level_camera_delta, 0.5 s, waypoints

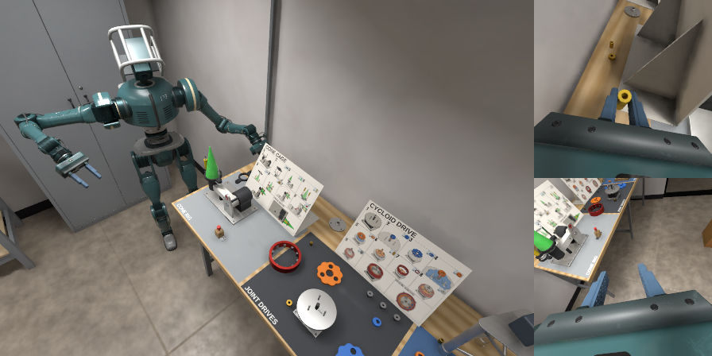R -695 789 814, 74 58 -33, -41 0 -91, 53. L 54 971 1213, 54 64 -54, -71 1 -70, 19. Base. Camera 1088, 3 67 74, 100 -5 0

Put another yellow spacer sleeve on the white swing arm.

R500500500 L404432479500538501490 B500500500
